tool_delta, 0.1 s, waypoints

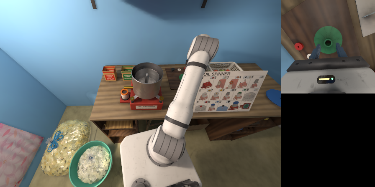R 428 603 692, 15 99 -4, -31 0 -95, 52. Base. Camera 689, 0 80 60, 100 0 0

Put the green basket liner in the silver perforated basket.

R494500534
